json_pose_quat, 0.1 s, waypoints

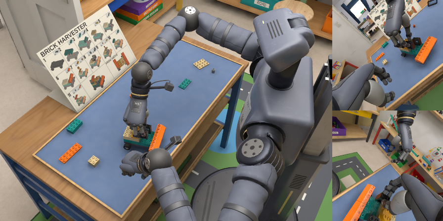R 465 75 875, -4 -6 -100, 2 100 -6, 10, tips 15 34 124, 23 59 126, 6 60 125, -10 42 56, -22 42 51. L 423 248 881, -1 0 -100, -90 43 0, 23, tips 15 -28 125, 23 -66 125, 6 -66 125, -10 -41 66, -21 -40 59. Base. Camera 191 772 1859, 17 -63 -76, -97 -25 0
{"right": {"position": [0.465, 0.075, 0.875], "rotation": [0.018, -0.010, -0.999, 0.028], "gripper": 0.010, "thumb": [0.015, 0.034, 0.124], "index": [0.023, 0.059, 0.126], "middle": [0.006, 0.060, 0.125], "ring": [-0.010, 0.042, 0.056], "little": [-0.022, 0.042, 0.051]}, "left": {"position": [0.423, 0.248, 0.881], "rotation": [0.002, 0.534, -0.845, -0.001], "gripper": 0.023, "thumb": [0.015, -0.028, 0.125], "index": [0.023, -0.066, 0.125], "middle": [0.006, -0.066, 0.125], "ring": [-0.010, -0.041, 0.066], "little": [-0.021, -0.040, 0.059]}, "base": [0.000, 0.000, 0.000]}

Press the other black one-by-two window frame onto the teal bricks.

{"right": {"position": [0.465, 0.077, 0.872], "rotation": [0.016, -0.010, -0.999, 0.041], "gripper": 0.000, "thumb": [0.018, 0.061, 0.114], "index": [0.022, 0.045, 0.120], "middle": [0.005, 0.047, 0.119], "ring": [-0.010, 0.041, 0.057]}, "left": {"position": [0.424, 0.247, 0.881], "index": [0.023, -0.067, 0.125], "middle": [0.006, -0.065, 0.125], "ring": [-0.010, -0.041, 0.065]}, "base": [0.000, 0.000, -0.001]}
